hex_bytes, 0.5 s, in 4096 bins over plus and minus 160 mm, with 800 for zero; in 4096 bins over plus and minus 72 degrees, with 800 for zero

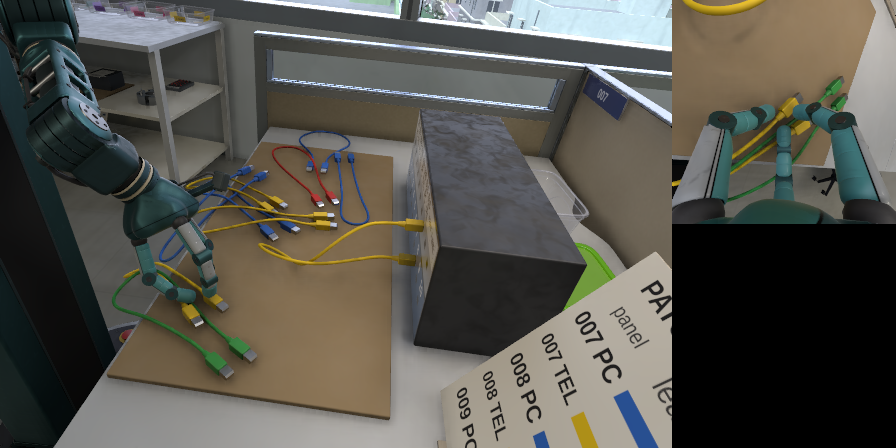R -160 413 424, 46 81 -35, -22 -28 -93, 23, tips 0 -21 152, 18 11 153, -15 9 151. Base. Camera 442, 4 57 82, 100 -7 0

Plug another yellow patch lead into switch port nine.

86281C84A800800800D218008008007F27F57F97FF8018047FC800800
